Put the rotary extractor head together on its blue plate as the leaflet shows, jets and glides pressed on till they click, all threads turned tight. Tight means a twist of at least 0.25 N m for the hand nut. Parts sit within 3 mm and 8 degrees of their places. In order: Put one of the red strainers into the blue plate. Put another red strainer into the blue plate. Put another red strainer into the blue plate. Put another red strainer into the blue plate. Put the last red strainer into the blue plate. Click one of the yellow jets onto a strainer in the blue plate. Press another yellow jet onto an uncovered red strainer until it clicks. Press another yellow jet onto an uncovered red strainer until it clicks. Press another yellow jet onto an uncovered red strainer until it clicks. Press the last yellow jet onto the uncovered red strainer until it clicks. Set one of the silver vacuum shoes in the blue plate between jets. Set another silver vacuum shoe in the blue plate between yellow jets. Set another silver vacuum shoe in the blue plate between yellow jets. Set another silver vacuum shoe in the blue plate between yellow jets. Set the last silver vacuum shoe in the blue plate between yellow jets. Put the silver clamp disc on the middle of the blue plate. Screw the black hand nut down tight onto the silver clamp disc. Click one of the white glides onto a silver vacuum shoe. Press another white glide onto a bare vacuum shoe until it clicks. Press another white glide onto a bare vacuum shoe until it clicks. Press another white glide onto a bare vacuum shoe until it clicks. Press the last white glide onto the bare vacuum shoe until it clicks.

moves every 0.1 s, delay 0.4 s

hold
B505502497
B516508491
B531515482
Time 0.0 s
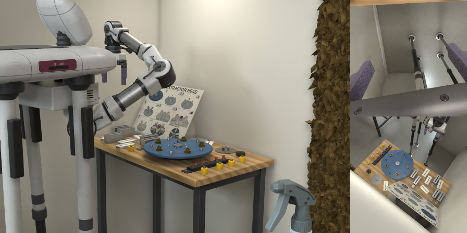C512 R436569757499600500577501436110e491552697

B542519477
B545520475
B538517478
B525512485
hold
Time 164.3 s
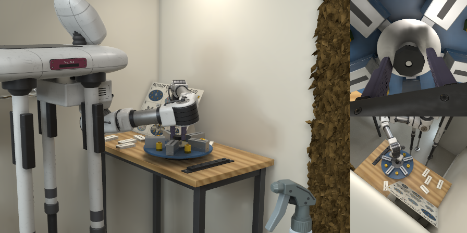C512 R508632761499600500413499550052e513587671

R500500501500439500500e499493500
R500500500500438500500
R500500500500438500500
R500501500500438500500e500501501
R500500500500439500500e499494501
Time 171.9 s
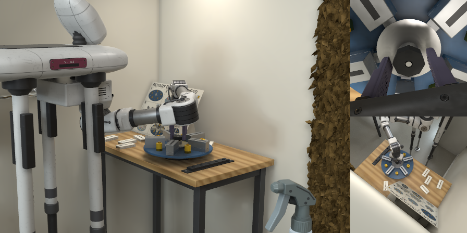C512 R507633761499600500406499533052e513585671

R500500500500438500500e499494500
R500500500500439501500
R500500500500439500500
R500501500500438500500e499496499
R500500500500438500500
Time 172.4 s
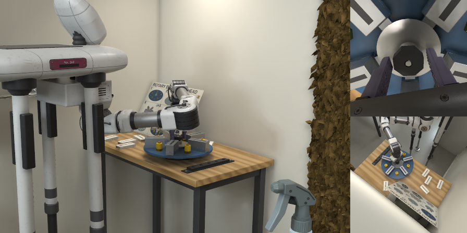C512 R507633761500600500429500430052e513588672

R500499500500439500500e500500499
R500500500500439500500
R500500500500439500500e499494500
R500500500500445500500
R500500500500455499500
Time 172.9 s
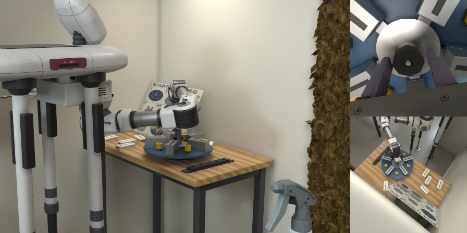C512 R507633761499600501531501405052e513588671

R500501500500473500500
R500500500500489500500
hold
hold
R500500500500501500460
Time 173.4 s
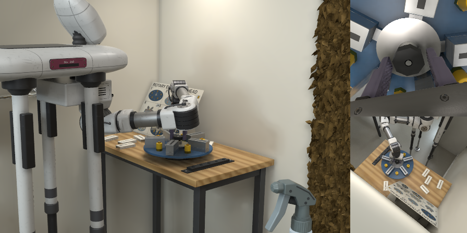C512 R507633761499600501592501461052e513589671

R500500500500501500460
R500500500500500500460
hold
R500500501500500500460
hold
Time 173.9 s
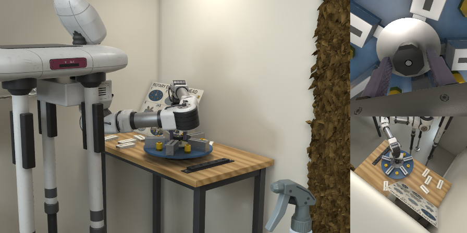C512 R507633761499600501593501463052e513589671

R500500500500503500500
R500500500500522500500
R500501500500544500500
R500501501500557500500
R500501500500561500500
R500501500500562500500
